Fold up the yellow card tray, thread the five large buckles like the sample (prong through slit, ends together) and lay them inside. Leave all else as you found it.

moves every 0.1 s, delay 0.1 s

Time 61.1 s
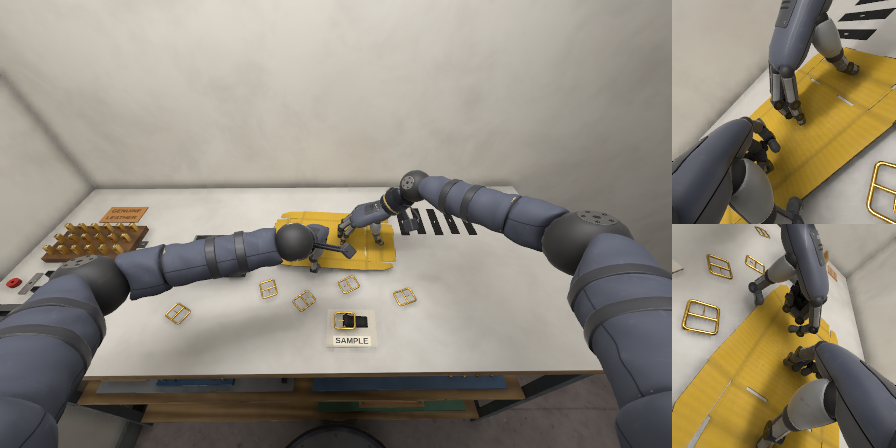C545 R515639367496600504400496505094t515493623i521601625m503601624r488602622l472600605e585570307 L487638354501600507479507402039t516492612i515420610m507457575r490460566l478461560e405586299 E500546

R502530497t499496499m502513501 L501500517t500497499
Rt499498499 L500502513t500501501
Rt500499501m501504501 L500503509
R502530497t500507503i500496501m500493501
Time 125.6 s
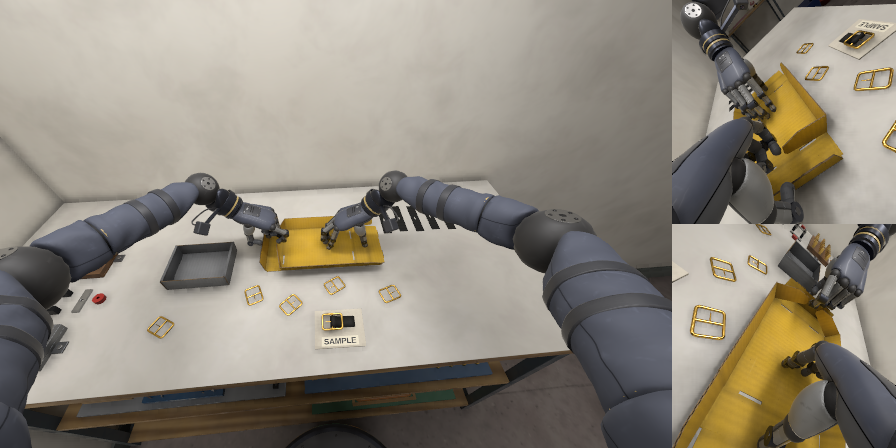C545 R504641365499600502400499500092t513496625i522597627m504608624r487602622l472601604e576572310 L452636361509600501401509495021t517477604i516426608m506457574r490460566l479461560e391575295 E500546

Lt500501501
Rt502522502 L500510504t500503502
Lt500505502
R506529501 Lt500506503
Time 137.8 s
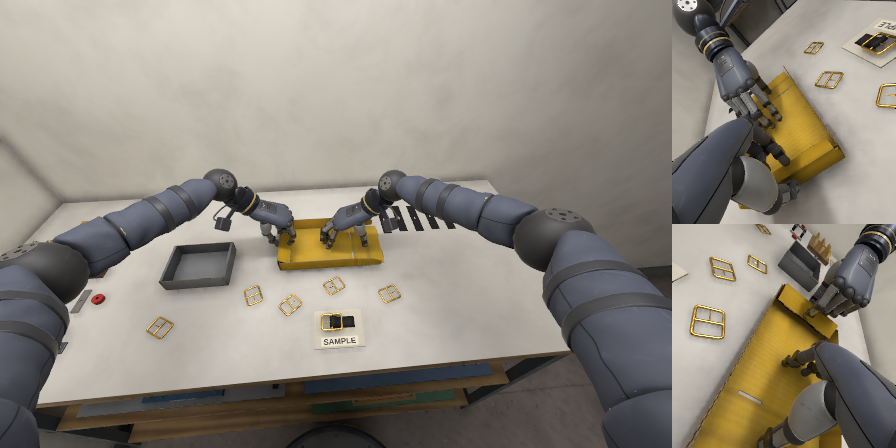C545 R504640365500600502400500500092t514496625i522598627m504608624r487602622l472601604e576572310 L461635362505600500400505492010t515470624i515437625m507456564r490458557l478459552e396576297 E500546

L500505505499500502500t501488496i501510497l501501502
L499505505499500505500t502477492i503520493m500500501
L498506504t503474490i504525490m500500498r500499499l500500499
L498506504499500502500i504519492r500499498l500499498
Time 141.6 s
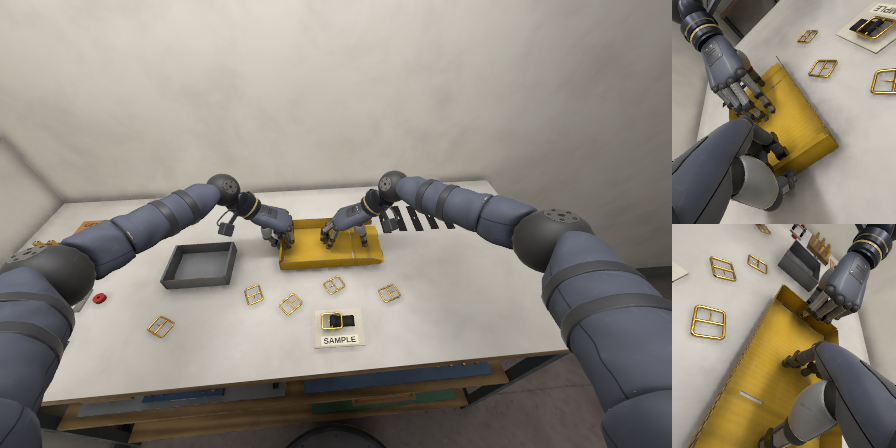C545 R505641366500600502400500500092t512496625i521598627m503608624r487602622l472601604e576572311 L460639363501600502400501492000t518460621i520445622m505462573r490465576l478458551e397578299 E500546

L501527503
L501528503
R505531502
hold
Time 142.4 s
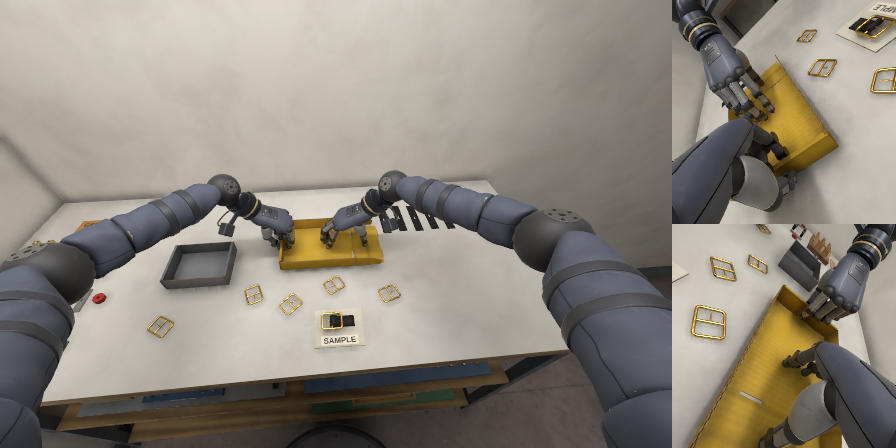C545 R505640365500600502400500500092t512496625i521599626m503609624r487602622l472601604e576572310 L460639362500600501400501492000t518461621i521445622m505462573r490466577l478458551e397577298 E500546

R505510501t502494499i499505499l500502499 L500500504t499502500i500497500
R504496501t502493498i499505498m500494501 L500486503t499503499i500496500r500500501
R503479501t502493498i499504498m500492502 L501469503t499504500i500496501r500499500
R500459501t501498499i499502499e505472504 L501457501t499507501i499496501m500499500r500499498l500501502
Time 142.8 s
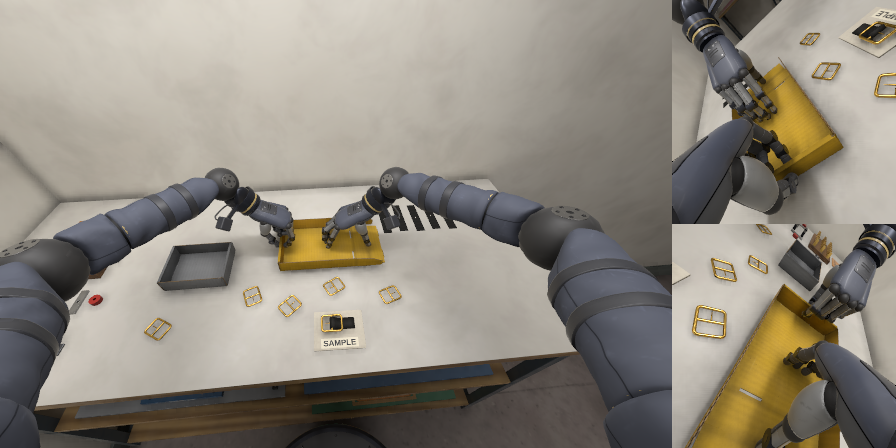C546 R506638363501600500400501500096t515490624i521603625m504605625r487604622l472602603e578570307 L460635361500600499400500492000t518465621i521441622m505461574r490465576l478458551e396575296 E500546

R499451500t500501500m500500501e505470503 L500454499i499499501r500499497
R499468499i500499501m500501500e502482502 L499470499t499506502i497496502m501498500r500499496l500501504
R499490499 L499491500t499505502i497494502m501497500r500498496l500502505
R500502501 L500503501t499504501i497494501r500498497l501502505
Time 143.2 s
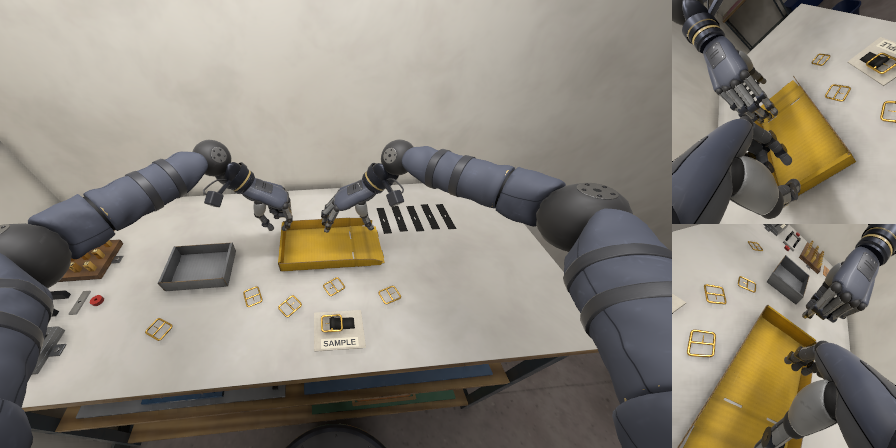C546 R505623363503600500400503500096t515490623i521604625m504603626r487604622l472603603e580561309 L460620361500600500400500492010t516472623i518437624m505459574r490464572l478459555e394568297 E500546

Lt499503501i499496501r500498497
Li498497500l500500502
hold
L500500498r500499499
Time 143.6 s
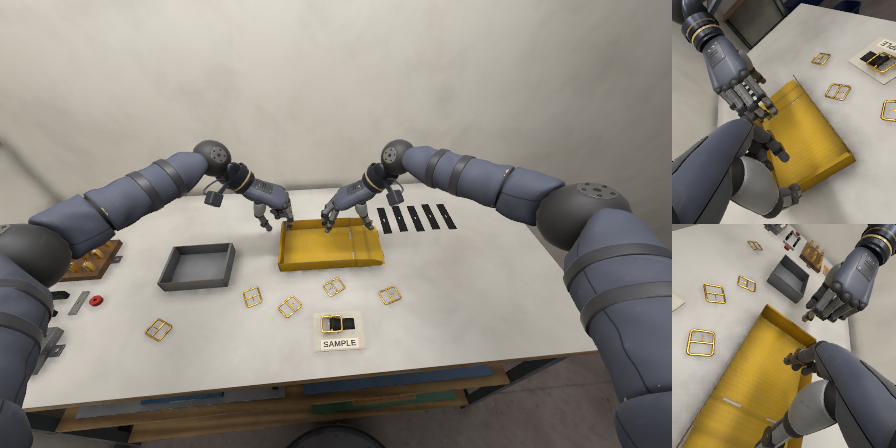C546 R505623363503600500400503500096t515490623i521603625m504603626r487604622l472603603e580561309 L460620361500600499400500492017t515476624i516431625m506457574r490461569l479461559e394568296 E500546

L500500497
R500502500 L500499497r500499499
L500499496r500499499
hold
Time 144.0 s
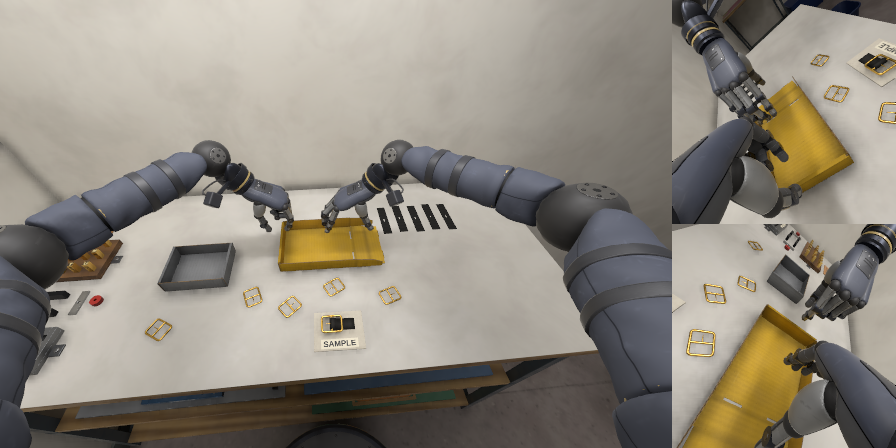C546 R505623363503600500400503500096t515490623i521603625m504603626r487604622l472603603e580561309 L460620360500600499400500492018t515476624i515430625m506457574r490460567l479461559e393568296 E500546

R500500499 Lr500500499
L500500500r500500499
hold
hold
Ri499501500m500492500r500498500
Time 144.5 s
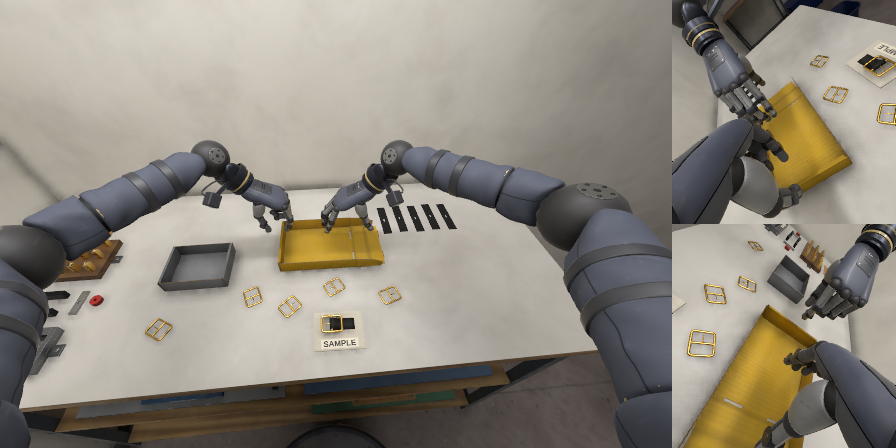C546 R505623363503600500400503500096t515490623i521603625m504603626r487604622l472603603e580561309 L460620360500600499400500492018t515476624i515430625m506457574r490460566l479461559e393568296 E500546

Rt500499500i497501499m500466492r500476499l501490504
Rt500498500i496502499m501446469r501447482l504461504
Ri496503499m502454453r503443456l507440482
Rm502478461r502465451l505451458
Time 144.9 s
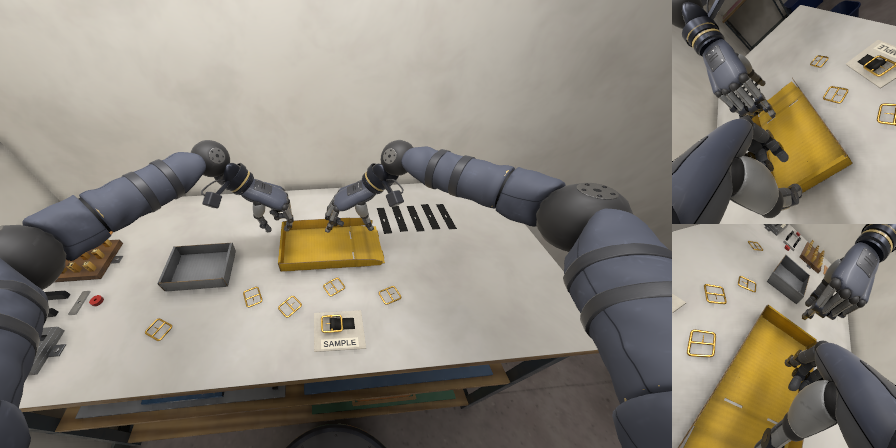C546 R505623363503600500400503500075t515489623i517603625m505555605r487560612l474574609e580561309 L460620360500600499400500492018t515476624i515430625m506457574r490460566l479461559e393568296 E500546

Rm501495480r502490469l503478457
Rt500499500l500497477
Rm500500498
R500500500500501500500t500504501i500491501m500500499r500501495l501501496
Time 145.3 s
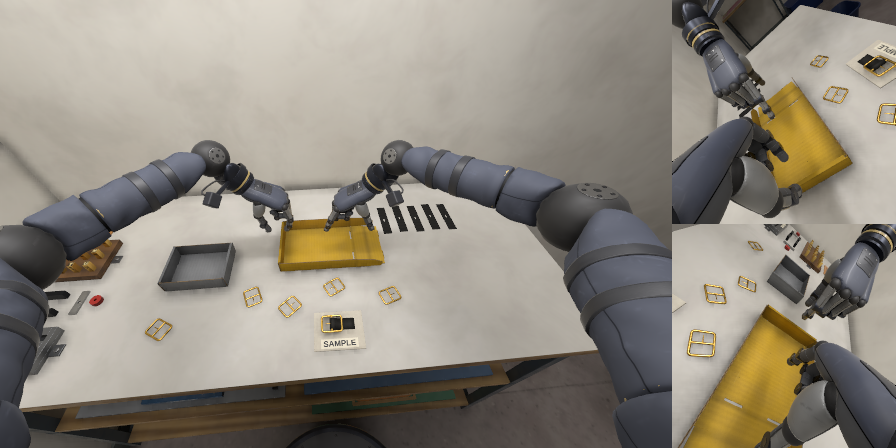C546 R505623363503600500400503500072t515488623i516605624m506544575r490539571l478538563e580561309 L460620360500600499400500492018t515476624i515430625m506457574r490460566l479461559e393568296 E500546

R502497503500506500500t500513501i500484499 L503498500500498500500
R505494506500513500500t500514501i500485496 L507497500500496500500
R509494512500520501500t500511501i500486487 L512500499500495500500
R513497518500526501500t500505499i501488485 L517504499500495500500
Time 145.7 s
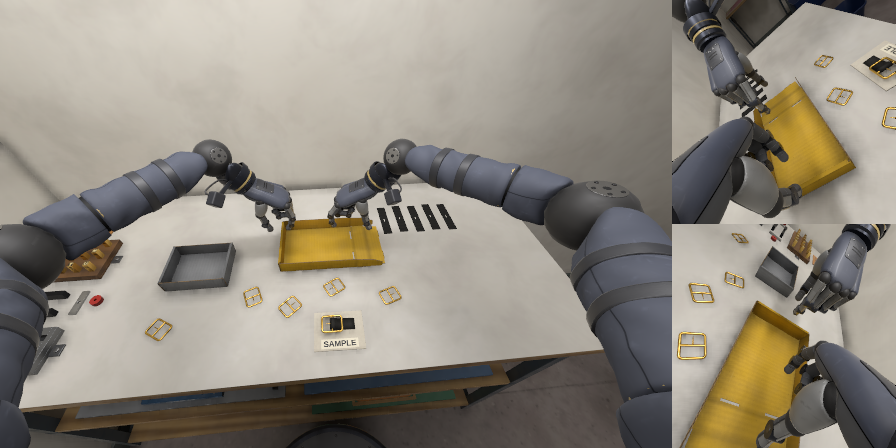C546 R507622365503600499401503514049t515501626i516587622m506544574r490540566l479539560e582559308 L462619360500600499401500488018t515476624i515430625m506457574r490460566l479461559e393567296 E500546

R516500522500528501500t500502497i501490489e508487498 L517507499500495500500
R516503524501528501500t500506492i501490495 L516509500500495500500
R516507525501528500500t500511484i500498498 L514512500500495500500
R516511524501528500500t500510484i500496499 L513514499500496500500
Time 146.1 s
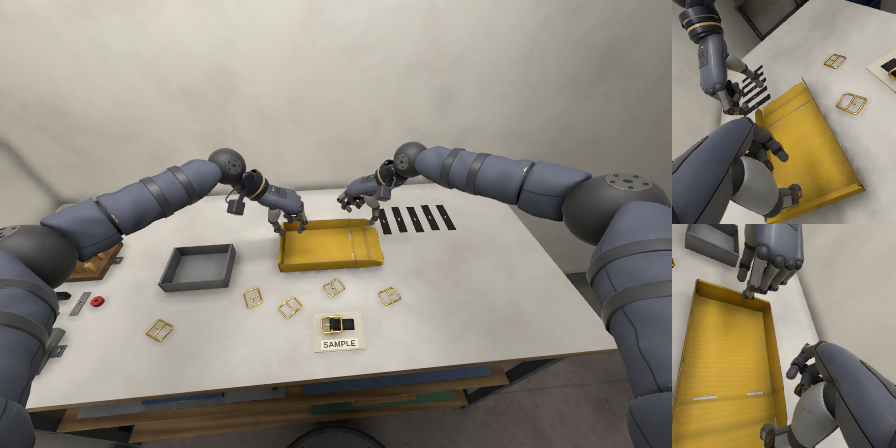C546 R513623375501600499415501553035t516508620i517572608m506544574r490540566l479539560e585556307 L469623359500600499402500481018t515476624i515430625m506457574r490460566l479461559e395569297 E500546

R515514523501528500500t501509489i500498500 L510515499500496500500
R513519520501527501500t501507497i500500501e491494504 L508516499500497500500
R509521514501522501500t500504499i501494499m500500499r500500499l500500499e489495505 L505513500500498500500e502503502
R505519507501515500500t500502500i500499500m500499500r499500500l500500499 L502509500
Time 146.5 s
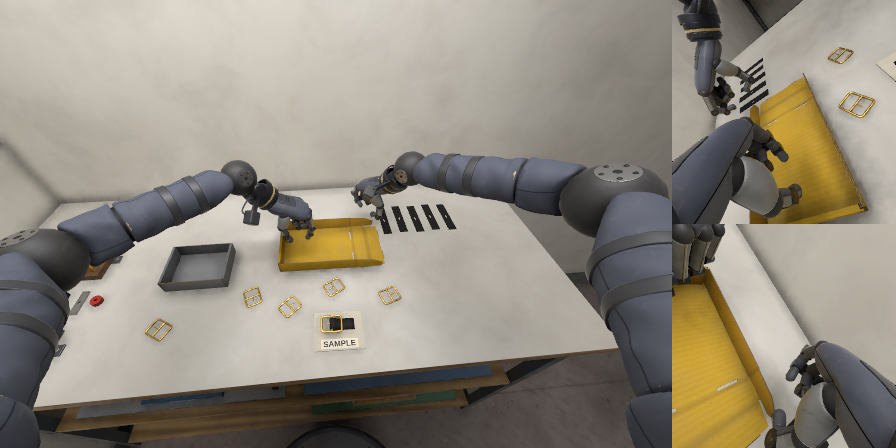C546 R519629384500600500442500582022t516520607i517571608m506544574r490540566l479539560e583552308 L473629359500600499403500476018t515476624i515430625m506457574r490460566l479461559e397571298 E500546

R501510503501508500500t500502499m500499500r499500500l500499500 L500504500501499500500
Rt500501499i500499500m500500501r500500501l500500501
Rt501502500i500501500m500501500r501500500
hold
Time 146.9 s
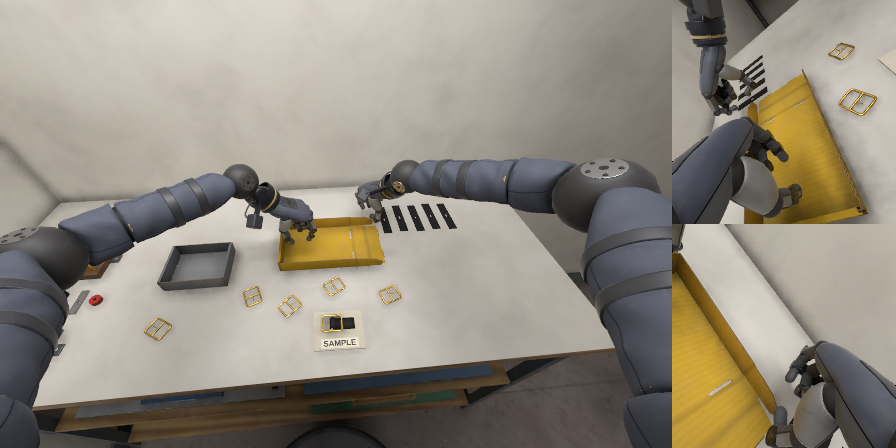C546 R520633385499600500451499587018t516522606i517569608m506543575r490540566l479539560e580552309 L473630359500600499403500475018t515476624i515430625m506457574r490460566l479461559e397571298 E500546

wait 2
R500500500 L500499501
R501500501
hold
R500500500
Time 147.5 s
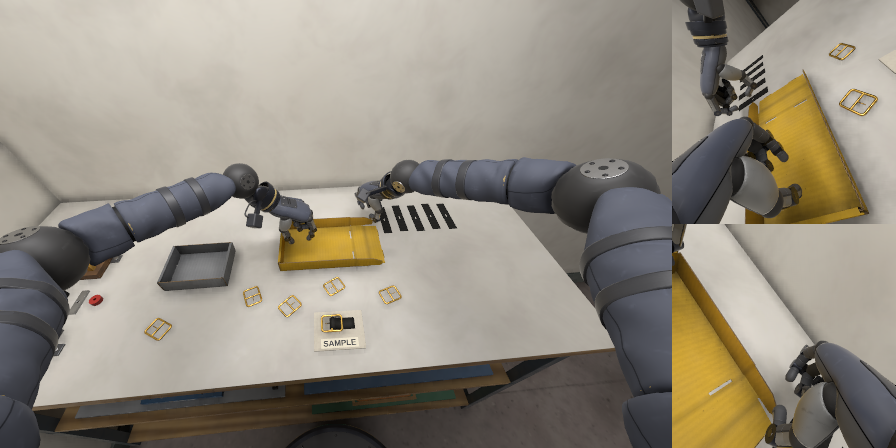C546 R520633386500600500451499587019t517523607i517570608m506544574r491540566l479539560e580552309 L473630359500600499403500475018t515476624i515430625m506457574r490460566l479461559e397571298 E500546

hold
hold
L500507500
L501518500
L501522500
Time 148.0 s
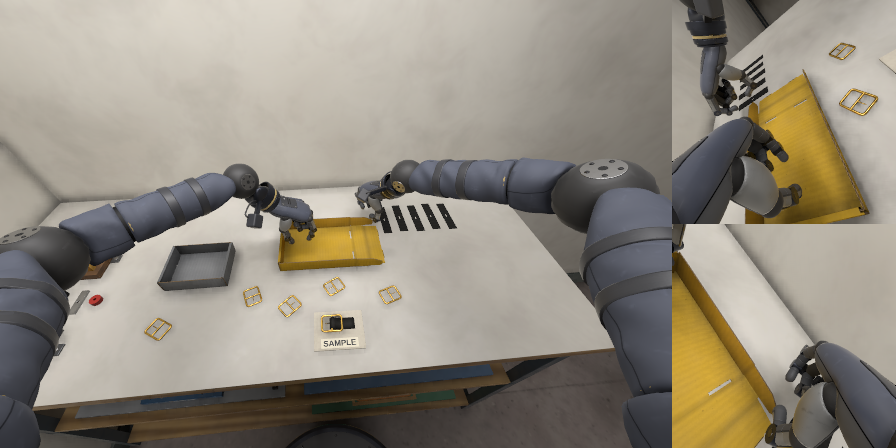C546 R520633386500600500451499587019t517523607i517570608m506544574r491540566l479539560e580552309 L473631360500600499403500475018t515476624i515430625m506457574r490460566l479461559e398571298 E500546

L501518500
L501513500
L500510499
L500509500
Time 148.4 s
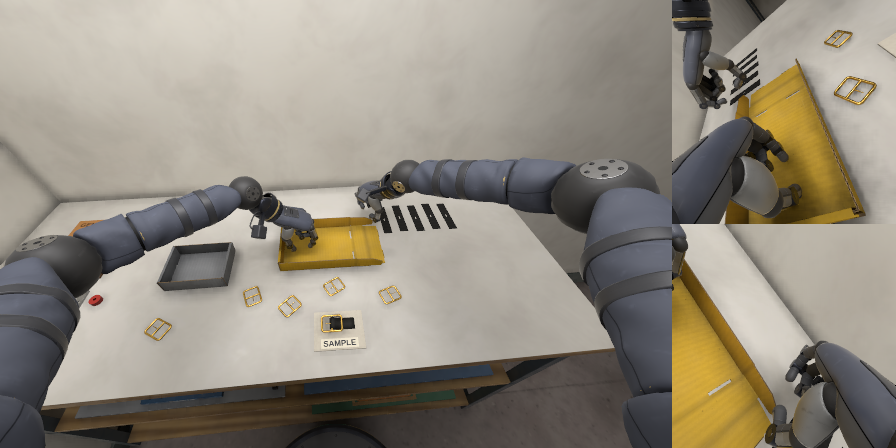C546 R520633385500600500451500587019t517523607i517570608m506544574r491540566l479539560e580552309 L474639360500600499403500475018t515476624i515430625m506457574r490460566l479461559e399576298 E500546

L499512500
L499513500
Lt499499500i499499501
Lt500496499i500502500
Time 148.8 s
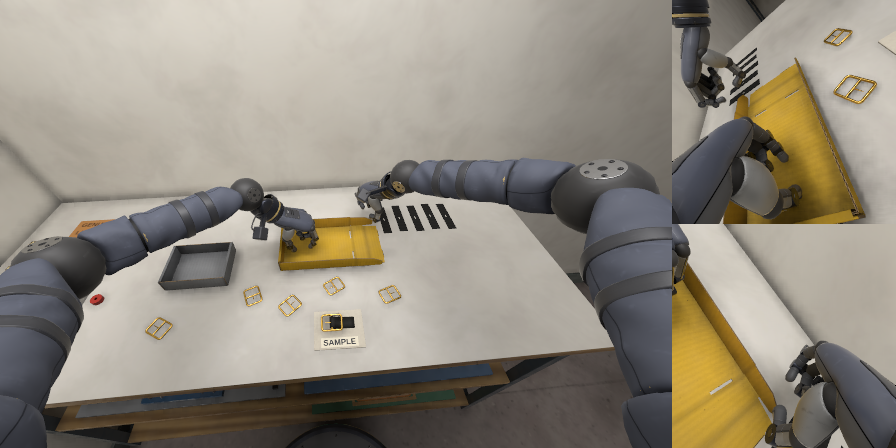C546 R520632386500600501451499587019t517523607i517570608m506544574r491540566l479539560e580552310 L474639361500600500403500475018t515477624i515431625m506457574r490460566l479461559e400576299 E500546

Lt500491499i500506499m500499498r500500498l500500498
L498513499t500488498i501508498m501500497r500500497l501500497
L498515499m500500497r500500497
L500517499m500500497r500500497l501499498
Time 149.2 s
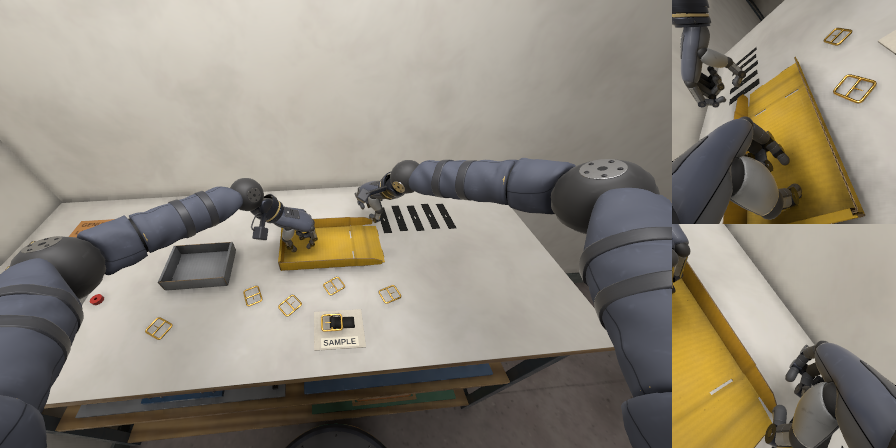C546 R520632386500600501451499587019t517523607i517570608m506544574r491540566l479539560e580552310 L474639361500600500403500475014t516476624i516437624m506457571r490460564l479461557e400576299 E500546

R501502502499500500500 L501519500t499501501i499492502m500500502r500500502l500500502
L501502503500500500500t499502501m500500502r500500502l500500502
R500503504500500500500 Li499492502m500500502
Lt499502501i499492502m500500502r500500502l500500502
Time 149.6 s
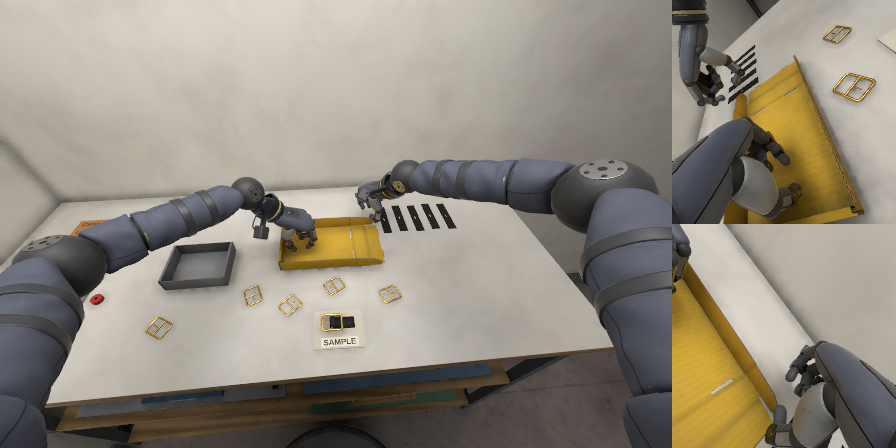C546 R520633386500600500451500587019t517523607i517570608m506544574r491540566l479539560e580552310 L474639361498600500403498475016t515476624i516434625m506457572r490460565l479460558e400576299 E500546

hold
R500499499 Lt499500500i498493501
R500500500 L499503499i499493501m500499501
R500501501 L499505500i499493501
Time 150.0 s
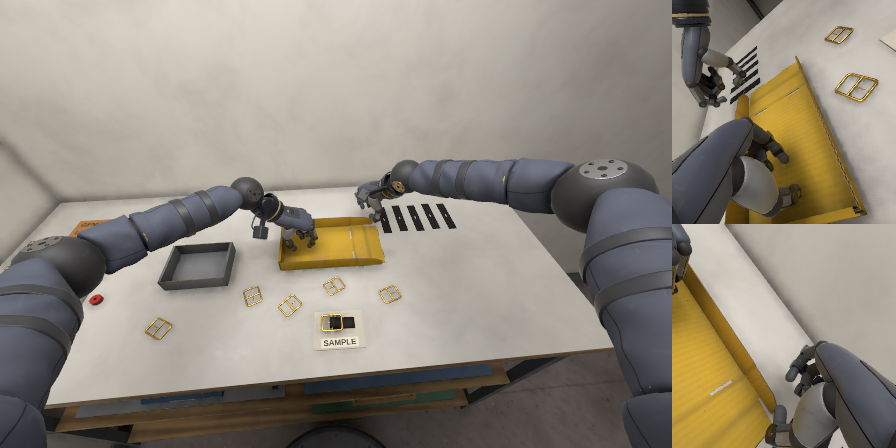C546 R520632386500600501451499587019t517523607i517570608m506544574r491540566l479539560e580552310 L474639361499600500403499475016t515476625i515432625m506457574r490460566l479461560e400576299 E500546

R500501501 L500508500t500501500i499493501
L500511500t500501500
R501501501 L500514500i498492501
L500517500
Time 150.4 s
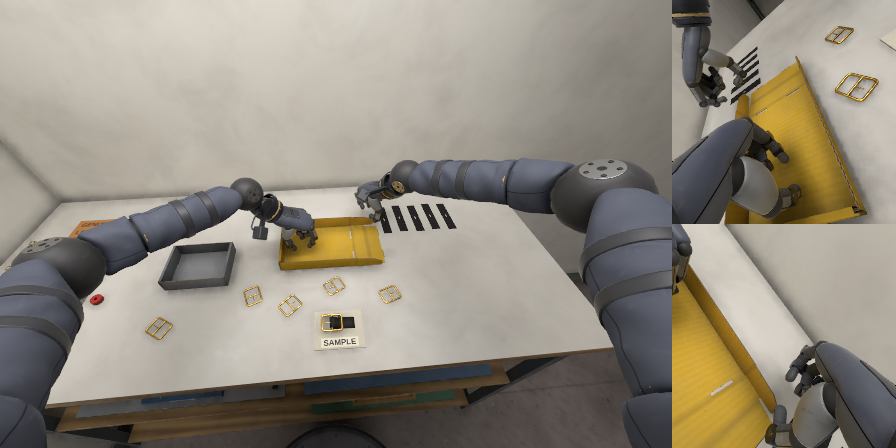C546 R520632386500600501451499587019t517523607i517570608m506544574r491540566l479539560e580552310 L474639361500600501403500474017t515476624i515433625m506456574r490460566l479461560e400577299 E500546

L499519500i498491501
L499520500i498490501
Li498489501
hold
Lt501500501i498488502
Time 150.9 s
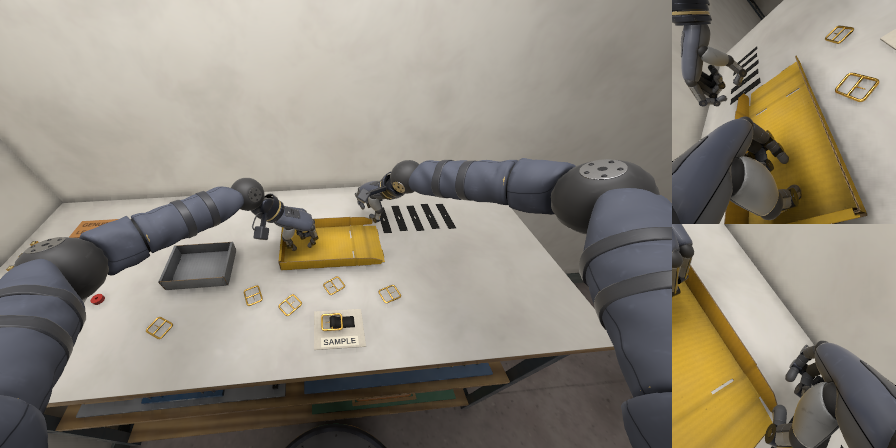C546 R520632386500600501451499587019t517523607i517570608m506544574r491540566l479539560e580552311 L474639362499600501403500474018t515477624i515433624m506456574r490460566l479461560e401577300 E500546

hold
R500515503 L499521500i498487502
R501531503 L499522500
R503528492 Lt501500501i498486502
R504510478e514489496 L499523500
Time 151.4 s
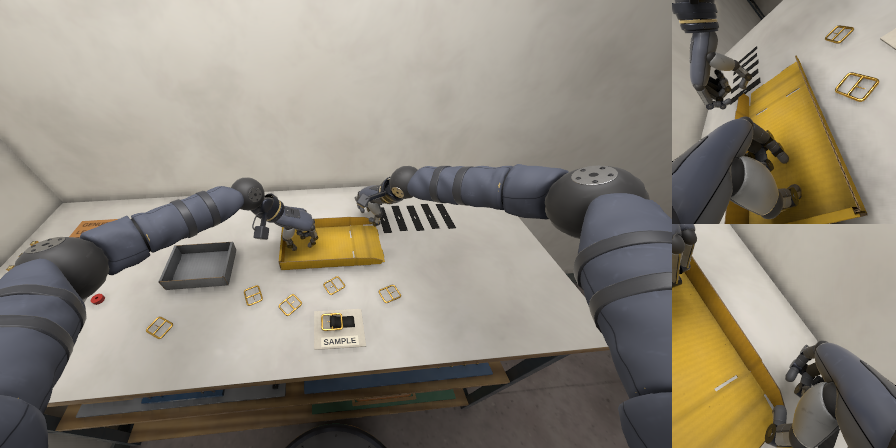C546 R520638386500600501451499587019t517523607i517570608m506544574r491540566l479539560e579556311 L474639362499600501403500474017t515477624i515433625m506456574r490460566l479461560e401577300 E500546

R500499473 Li498485502
R493497475
R485499481 L499523499t500499500i497485501
R477501486 Li497484501
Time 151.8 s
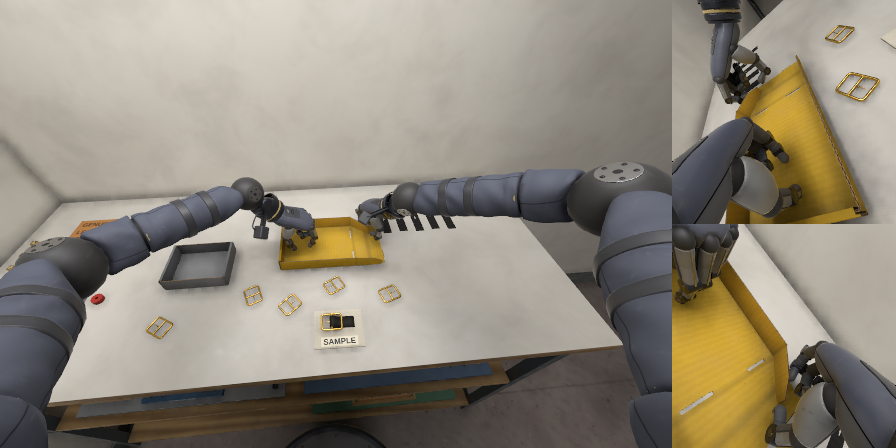C546 R520639375500600501451499587019t517523607i517570608m506544574r491540566l479539560e585552309 L474639362499600501403500474018t515476625i516432625m506456574r490460566l479461560e401577300 E500546

R474502493
R473503500e482499507
R477504508e479500507 Li497483502
R481504512
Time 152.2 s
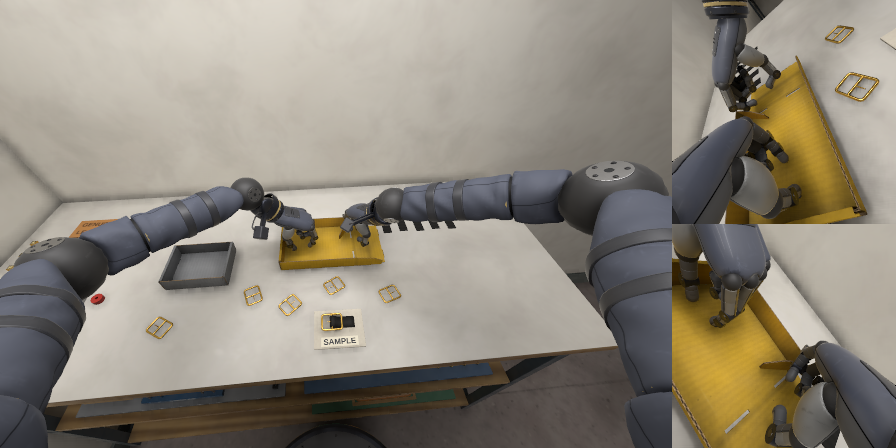C546 R509638370499600501451499587019t517523607i517570608m506544574r491540566l479539560e581552311 L474639362500600501403500474018t515476624i515432625m506456574r490460566l479461560e401577300 E500546

R486505512 L500524500
R491504512 Li497482501
R504498504
R520490493499500500500
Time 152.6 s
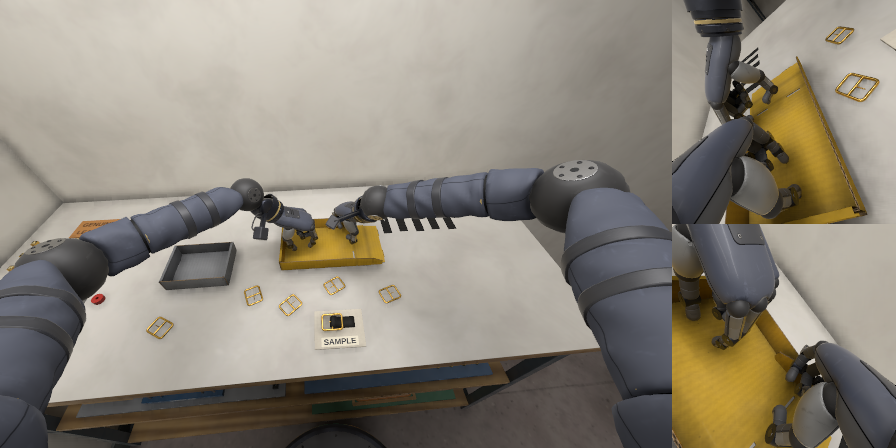C545 R503639373500600501451499587018t517523607i517569607m506544574r491540566l479539560e574554313 L474640362500600501403501474017t515476624i515432625m506456574r490460566l479461560e401577300 E500546

R532482494 Li498481501
R534478501e529477488 Li497481501
R524483499501497502500 L500523500
R510492489504492503500 Li497480501
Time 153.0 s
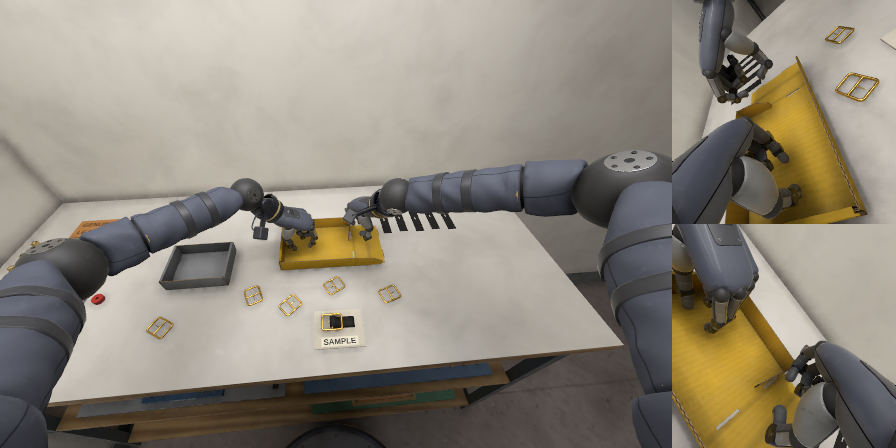C545 R514631370500600501451499587018t517524607i517570607m506544574r491540566l479539560e585547309 L474640362500600501403500474018t515476624i515432625m506456574r490460566l479461560e400577300 E500546

R503500479505489505500 Lt501500501
R502503474506488506500 Li497480501
R502506472506488506500 Li497480501
R501507472506488505500
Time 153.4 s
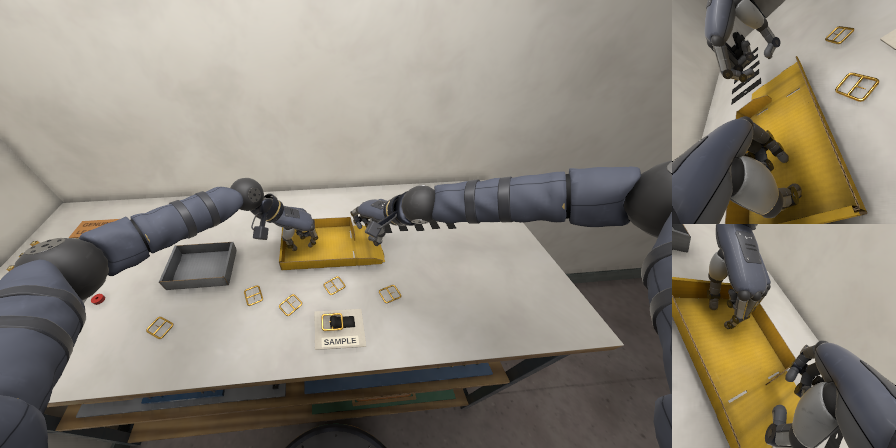C546 R516628361493599509439488579019t517524607i517570607m506544574r491540566l479539560e598548303 L474639362500600501403500474018t515476624i515431625m506456574r490460566l479461560e401577300 E500546

R501509474505489505500 Li497480500
R501511478505489506500
R501522488504492505500 Li498481500
R501535498 Li499487500
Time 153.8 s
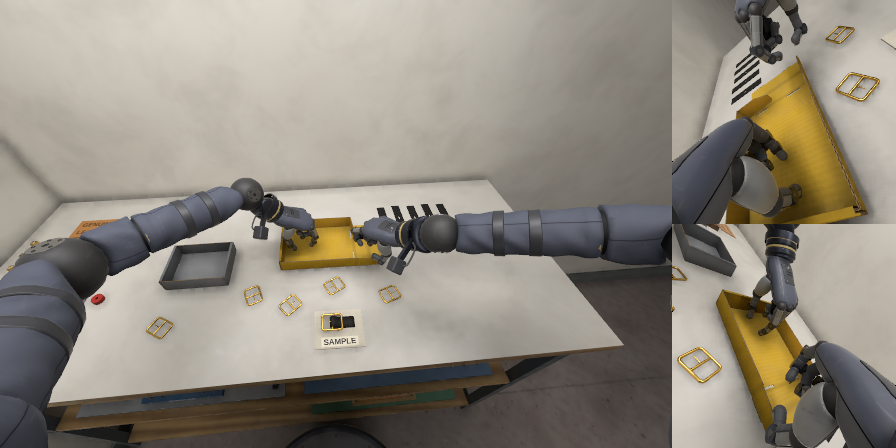C546 R516630348483597516428476565019t517524607i517570607m506544574r491540566l479539560e608556294 L474639362500600501403500474021t516476625i514425626m506456574r490460566l479461560e401577300 E500546

R500529514 Lt499500500i499491500
R498511531 Li499493501
R492498537 Li500494501
R486496533 Li500495501
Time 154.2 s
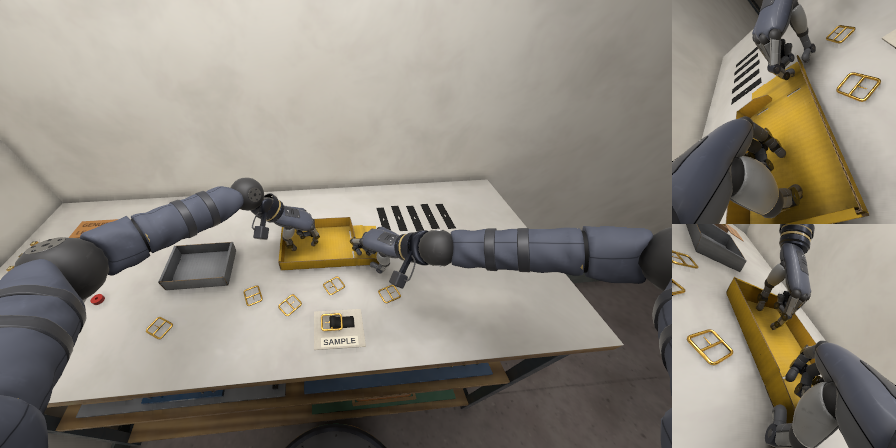C546 R516639352480596517427474563019t517523607i517570608m506544574r491540566l479539560e606563295 L474639362500600501403500474023t516477625i514423626m506456574r490460566l479461560e400577300 E500546

R479498524t499500500 Lt499498500i501496501
R474500516e477496515 Li500498501
R473502507e481502511 Lt498497500i500499501
R475503501t500501499e486508507 L498524498i501500500
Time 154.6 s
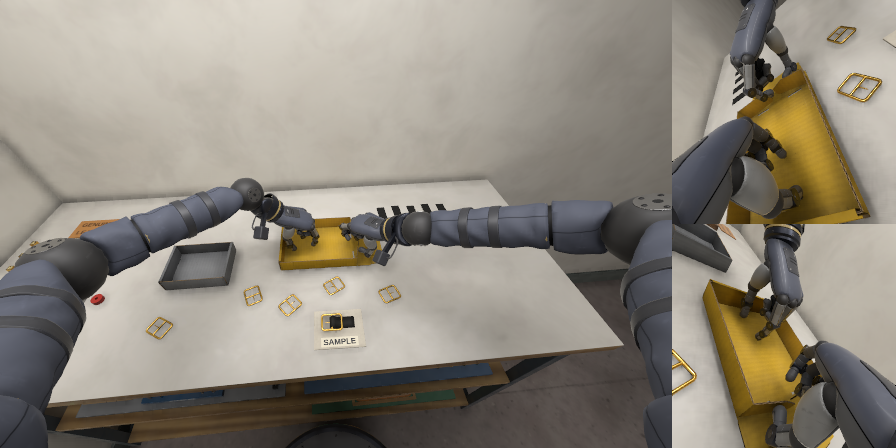C546 R507637361480596517427474563019t517523607i517570608m506544574r491540566l479539560e595559303 L474639362501600502403501474024t516478625i514424626m506456574r490460566l479461560e400577300 E500546

R479504495e492512503 Li501501500
R483504492e495513501 Lt498496500i501502500
R488505492e499511499 Lt497495500i501503500
R492504494e501508498 Li501504500
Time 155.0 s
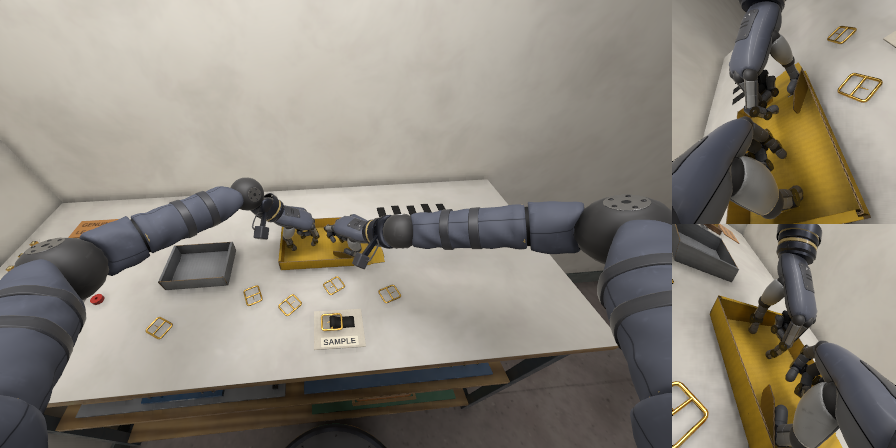C546 R498637358480596517427474563018t516524606i517570608m506544574r491540566l479539560e591562305 L474639362500600502403501474024t516479625i514424626m506456574r490460566l479461560e400577300 E500546

R504498504e503495499 Lt497494499i501505500
R517489518t505499501e505479500 Lt497493499i502506500
R528480521 Lt497492499i501506500
R532477513t501499500 L496524498i501508499
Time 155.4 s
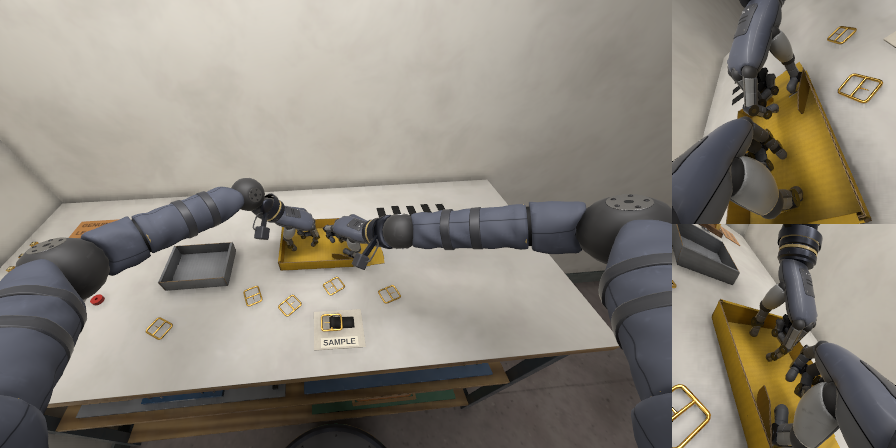C546 R500635359480596517427474563018t517524606i517570608m506544574r491540566l479539560e592560305 L474640362500600501403501474024t515479625i514425626m506456574r490460566l479461560e401577300 E500546

R525484506t499500500 L497524498t497492499i502509499
R511494504 Lt497491499i502510499
Rt499500500 Li502511499
Lt497490498
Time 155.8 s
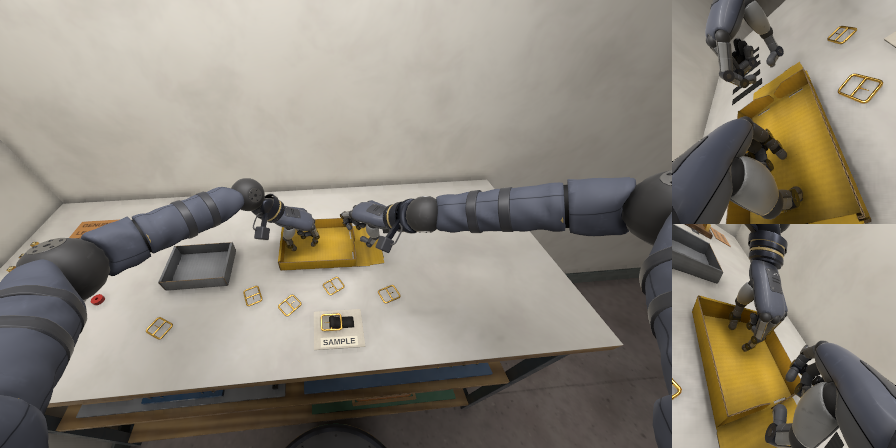C546 R510628362480596517427473563018t517524606i517570608m506544574r491540566l479539560e596550303 L474640363500600502404500474024t515479625i514425626m506456574r490460566l479461560e400577300 E500546

Lt497489498i502512498
Li502513498
Lt497488498i502514498
R499504506 L497524498498501501500t497488498i502512498
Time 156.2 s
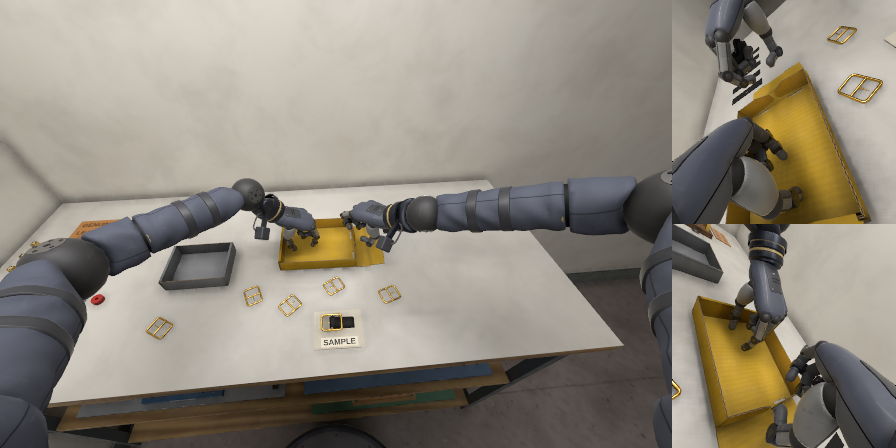C546 R510628361480596517427474563018t517524606i517570608m506544574r491540566l479539560e597549303 L474640362500600501403500474022t515479625i515428625m506456574r490460566l479461560e401577300 E500546

R499505507 Lt497487498
R499505506 Li502512498
L497523499t498487498
Li500502500
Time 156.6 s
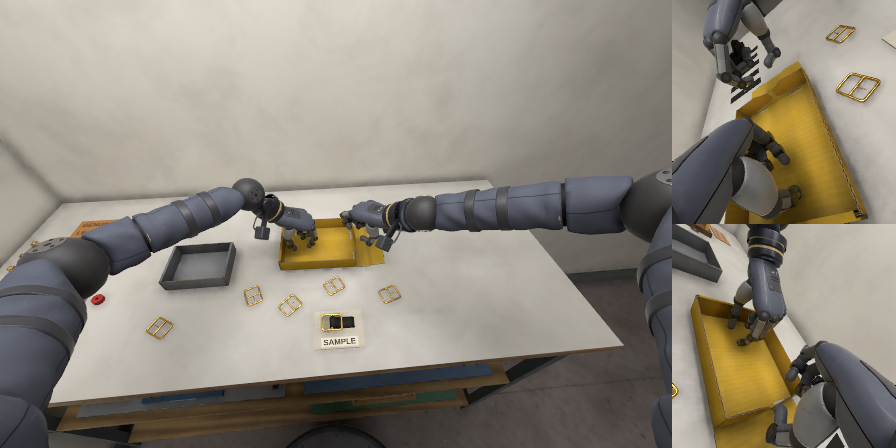C546 R510628362480596517427474563018t517524606i517570608m506544574r491540566l479539560e596550303 L474640362499600501403499474015t514476624i516437624m506456574r490460566l479461560e401577300 E500546

L499523500i500500501
R500503504499499500500t500497500i500503500 Li500498501
R501503504498493499500t499495500i499504500 Li500496501
R505502506498487498500 Lt499489499i499494501
